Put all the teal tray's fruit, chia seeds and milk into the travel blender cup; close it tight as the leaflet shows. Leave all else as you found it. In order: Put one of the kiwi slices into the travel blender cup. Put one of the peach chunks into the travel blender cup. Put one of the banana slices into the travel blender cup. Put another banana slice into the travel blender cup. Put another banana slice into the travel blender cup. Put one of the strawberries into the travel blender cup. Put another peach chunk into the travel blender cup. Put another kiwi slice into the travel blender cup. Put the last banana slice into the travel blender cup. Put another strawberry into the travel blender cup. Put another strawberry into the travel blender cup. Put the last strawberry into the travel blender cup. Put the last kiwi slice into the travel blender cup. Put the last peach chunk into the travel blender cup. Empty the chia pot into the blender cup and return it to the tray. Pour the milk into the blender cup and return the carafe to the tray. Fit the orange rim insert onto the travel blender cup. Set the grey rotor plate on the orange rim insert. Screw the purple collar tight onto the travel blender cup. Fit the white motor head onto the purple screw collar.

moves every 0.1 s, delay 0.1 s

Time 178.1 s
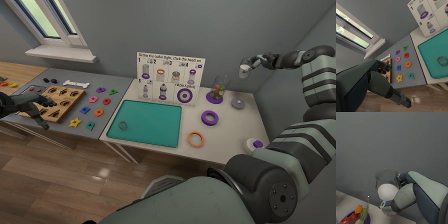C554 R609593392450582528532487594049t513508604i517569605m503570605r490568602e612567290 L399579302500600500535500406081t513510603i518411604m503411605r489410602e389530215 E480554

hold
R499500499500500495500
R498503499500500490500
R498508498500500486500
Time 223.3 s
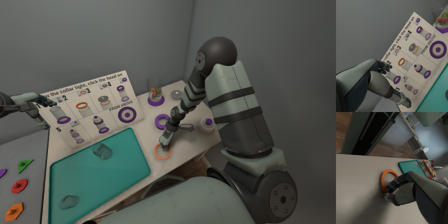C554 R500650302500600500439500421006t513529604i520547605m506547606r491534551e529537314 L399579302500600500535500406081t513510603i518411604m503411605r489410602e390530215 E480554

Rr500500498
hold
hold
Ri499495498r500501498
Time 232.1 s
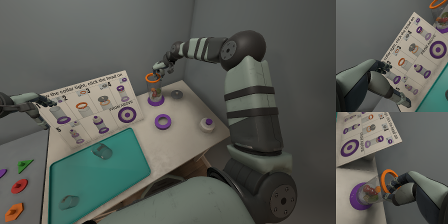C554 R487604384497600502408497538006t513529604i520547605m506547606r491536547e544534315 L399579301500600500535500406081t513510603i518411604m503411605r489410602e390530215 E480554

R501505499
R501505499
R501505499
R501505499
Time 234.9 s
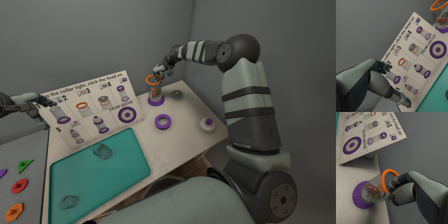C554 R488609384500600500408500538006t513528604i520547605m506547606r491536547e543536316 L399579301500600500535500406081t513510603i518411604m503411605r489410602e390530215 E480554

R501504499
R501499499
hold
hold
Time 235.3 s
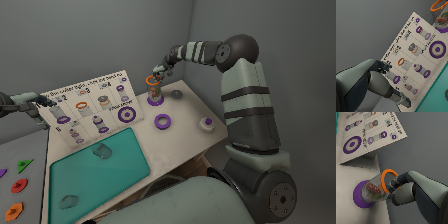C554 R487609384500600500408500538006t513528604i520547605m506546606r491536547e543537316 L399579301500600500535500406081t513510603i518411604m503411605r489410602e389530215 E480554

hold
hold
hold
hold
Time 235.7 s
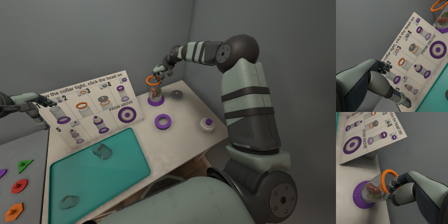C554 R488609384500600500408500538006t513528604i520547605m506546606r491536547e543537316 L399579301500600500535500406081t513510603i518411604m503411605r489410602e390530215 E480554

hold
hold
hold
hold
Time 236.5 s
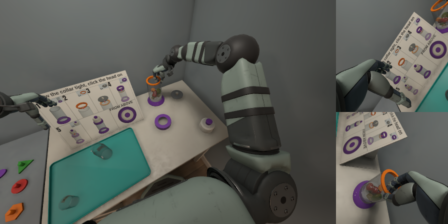C554 R488609384500600500408500538006t513528604i520547605m506546606r491536547e543537316 L399579301500600500535500406081t513510603i518411604m503411605r489410602e390530215 E480554

hold
R501498499
R500497498t501513496i499496499m499494498
R500499498501500501500
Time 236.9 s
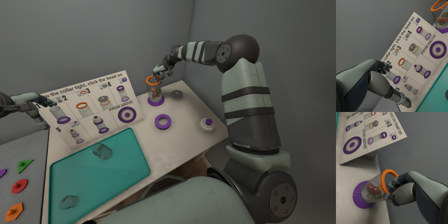C554 R488609384500600500408500538006t513528604i520547605m506546606r491536547e543537316 L399579301500600500535500406081t513510603i518411604m503411605r489410602e390530214 E480554

R500502499
R501503500
R501504499
R501499499
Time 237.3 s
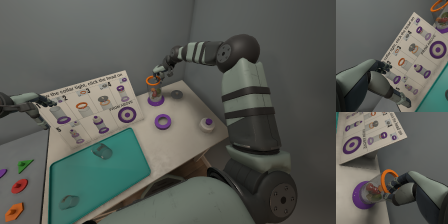C554 R487609384499600501408498538006t513529604i520547605m505547606r491536547e543537316 L399579301500600500535500406081t513510603i518411604m503411605r489410602e389530215 E480554

hold
R500500500
hold
hold
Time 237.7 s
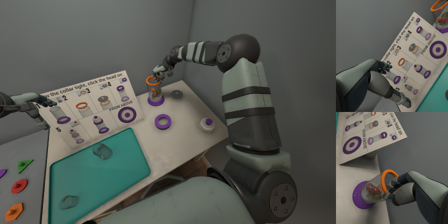C554 R487609384499600501408499538006t513529604i520547605m505547606r491536547e543537316 L399579302500600500535500406081t513510603i518411604m503411605r489410602e390530215 E480554

hold
hold
hold
hold
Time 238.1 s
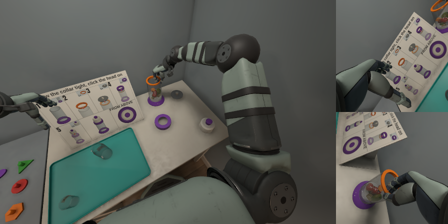C554 R487609384499600501408499538006t513529604i520547605m505547606r491536547e543537316 L399579302500600500535500406081t513510603i518411604m503411605r489410602e389530215 E480554

hold
hold
hold
hold
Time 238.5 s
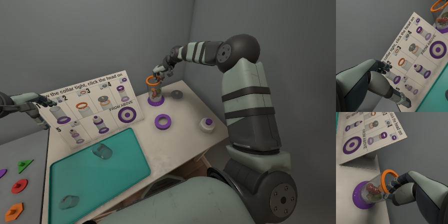C554 R487609384499600501408499538006t513529604i520547605m505547606r491536547e543537316 L399579302500600500535500406081t513510603i518411604m503411605r489410602e389530215 E480554

hold
hold
Rt500513496
R500498499
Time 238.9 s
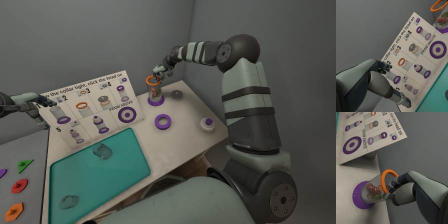C554 R487609384499600501408499538006t513529604i520547605m505547606r491536547e543537316 L399579302500600500535500406081t513510603i518411604m503411605r489410602e389530215 E480554

R499498500
R499500500
R500502499
R501503499
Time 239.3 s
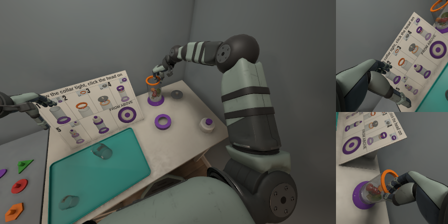C554 R487609384499600501408499538006t513529605i520547605m505547606r491536547e543537316 L399579301500600500535500406081t513510603i518411604m503411605r489410602e389530215 E480554

R501499499
hold
hold
hold
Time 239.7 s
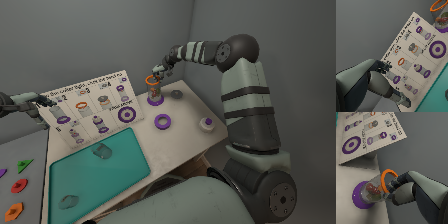C554 R487609384499600501408499538006t513529605i520547606m505547606r491536547e543537316 L399579301500600500535500406081t513510603i518411604m503411605r489410602e390530215 E480554

hold
hold
hold
hold
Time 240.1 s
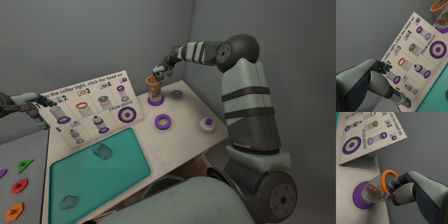C554 R487609384499600501408499538006t513529605i520547606m505547606r491536547e543537316 L399579301500600500535500406081t513510603i518411604m503411605r489410602e390530215 E480554

hold
Rt499512495
hold
hold
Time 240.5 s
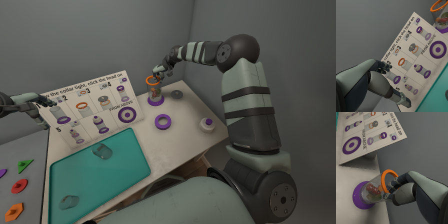C554 R487609384499600501408499538006t513529604i520547606m505547606r491536547e543537316 L399579301500600500535500406081t513510603i518411604m503411605r489410602e390530215 E480554

hold
hold
hold
hold
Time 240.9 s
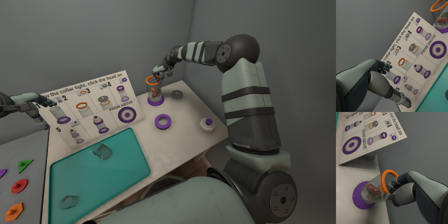C554 R487609384499600501408499538006t512529604i520547606m505547606r491536547e543537316 L399579301500600500535500406081t513510603i518411604m503411605r489410602e390530215 E480554

hold
hold
hold
hold
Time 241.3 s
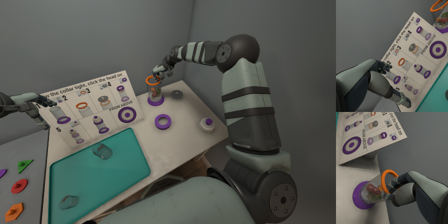C554 R487609384499600501408499538006t512529604i520547606m505547606r491536547e543537316 L399579301500600500535500406081t513510603i518411604m503411605r489410602e390530215 E480554

hold
hold
hold
hold
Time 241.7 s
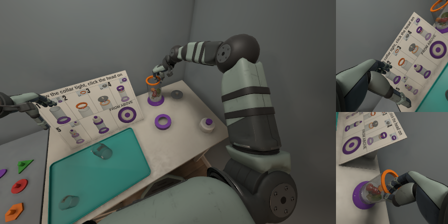C554 R487609384499600501408499538006t512529604i520547606m505547606r491536547e543537316 L399579301500600500535500406081t513510603i518411604m503411605r489410602e390530215 E480554

hold
hold
Rt500512496m500493496
hold
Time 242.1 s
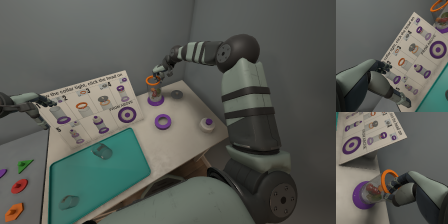C554 R487609384499600501408499538006t512529604i520547606m505547606r491536547e543537316 L399579301500600500535500406081t513510603i518411604m503411605r489410602e390530215 E480554

hold
hold
hold
hold
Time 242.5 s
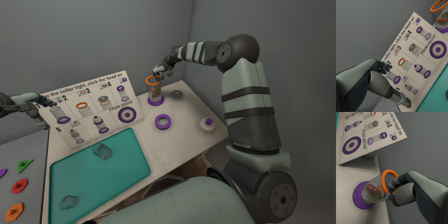C554 R487609384499600501408499538006t512529604i520547606m506546606r491536547e543537316 L399579301500600500535500406081t513510603i518411604m503411605r489410602e390530215 E480554

hold
hold
hold
hold
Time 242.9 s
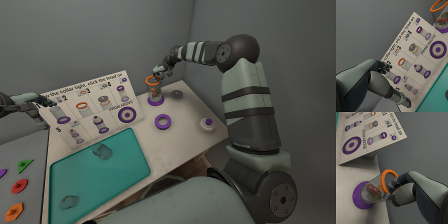C554 R487609384499600501408499538006t512529604i520547606m506546606r491536547e543537316 L399579301500600500535500406081t513510603i518411604m503411605r489410602e390530215 E480554

hold
hold
hold
hold
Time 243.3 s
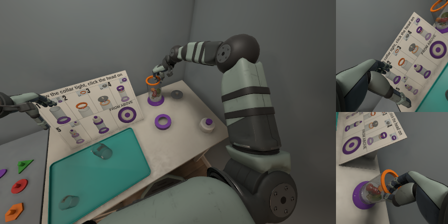C554 R487609384499600501408499538006t512529604i520547606m506546606r491536547e543537316 L399579301500600500535500406081t513510603i518411604m503411605r489410602e390530215 E480554

hold
hold
hold
hold
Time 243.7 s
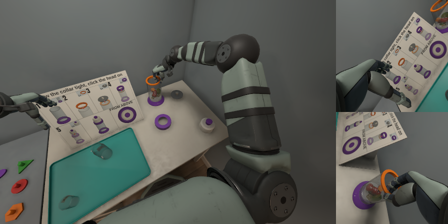C554 R487609384499600501408499538006t512529604i520547606m506546606r491536547e543537316 L399579301500600500535500406081t513510603i518411604m503411605r489410602e390530215 E480554

hold
Rt501511497
hold
hold
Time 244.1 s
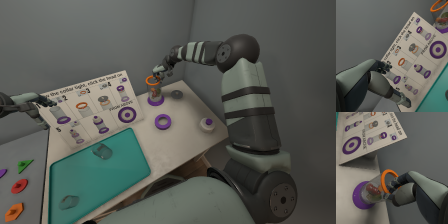C554 R487609384499600501408499538006t513528604i520547605m506546606r491536547e543537316 L399579301500600500535500406081t513510603i518411604m503411605r489410602e390530215 E480554

hold
hold
hold
hold
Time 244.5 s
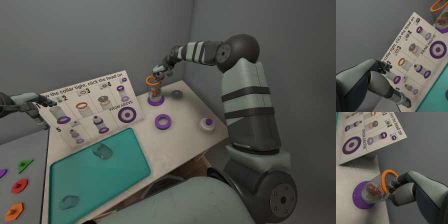C554 R487609384499600501408499538006t513528604i520547605m506546606r491536547e543537316 L399579301500600500535500406081t513510603i518411604m503411605r489410602e390530215 E480554

hold
hold
hold
hold
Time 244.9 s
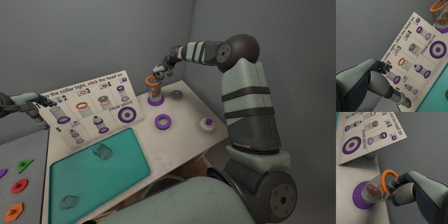C554 R487609384499600501408499538006t513528604i520547605m506546606r491536547e543537316 L399579301500600500535500406081t513510603i518411604m503411605r489410602e390530215 E480554

hold
hold
hold
hold
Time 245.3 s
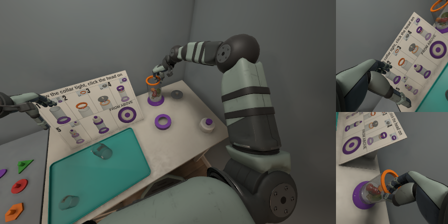C554 R487609384499600501408499538006t513528604i520547605m506546606r491536547e543537316 L399579301500600500535500406081t513510603i518411604m503411605r489410602e390530215 E480554

Rt500506498i500498499m500497499
Rt500501500i500499500m500499500
Rt500499500i500501500m500501500
hold
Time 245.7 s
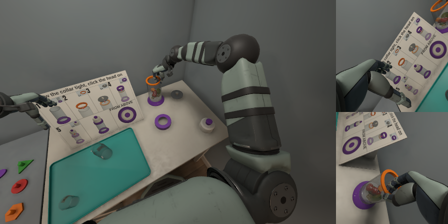C554 R487609384499600501408499538007t513527605i520547606m506547606r491536547e543537316 L399579301500600500535500406081t513510603i518411604m503411605r489410602e390530215 E480554

Rt500499500i500502500m500501500
Rm500501500
Rt500495500i500505500m500505500
Rt500493500i500507500m500508500r500499504
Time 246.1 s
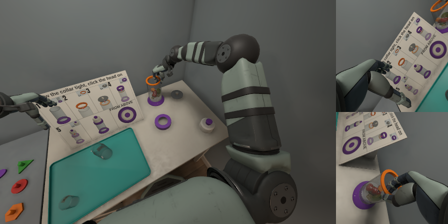C554 R487609384499600501408499538010t513526605i520549606m506548606r491536547e543537316 L399579301500600500535500406081t513510603i518411604m503411605r489410602e390530215 E480554

Rt500495500m500507500r500498505
Rt500499500r500498507
Rt500502500m499501499
Rr500500503
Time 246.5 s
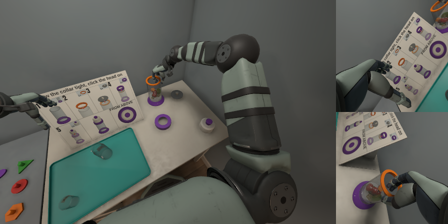C554 R487609384499600501408499538022t513521605i520556606m506556606r491534553e543537316 L399579301500600500535500406081t513510603i518411604m503411605r489410602e390530214 E480554

Ri500501500m500501500r500500502
R501499499m500501500
R501496499t500499500r500500501
R501492499m500501500
